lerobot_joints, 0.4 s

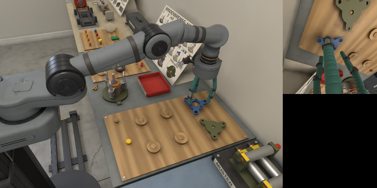R joints 12 -12 70 33 -27 91 -10, 730 -35 921, 0 0 -100, -30 -95 0, 80. Torso joints 796. Base. Camera 250 -558 1549, 27 68 -68, 93 -36 1
{"j1.pos": 12.1, "j2.pos": -11.7, "j3.pos": 70.3, "j4.pos": 33.4, "j5.pos": -26.8, "j6.pos": 91.0, "j7.pos": -9.7, "grip.pos": 63, "t1.pos": 796.3, "forward.pos": 0.0, "left.pos": 0.0, "turn_left.pos": 0.0}

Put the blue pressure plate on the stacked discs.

{"j1.pos": 12.2, "j2.pos": -11.9, "j3.pos": 70.7, "j4.pos": 33.4, "j5.pos": -26.6, "j6.pos": 90.3, "j7.pos": -9.3, "grip.pos": 63, "t1.pos": 796.2, "forward.pos": 0.0, "left.pos": 0.1, "turn_left.pos": 0.0}
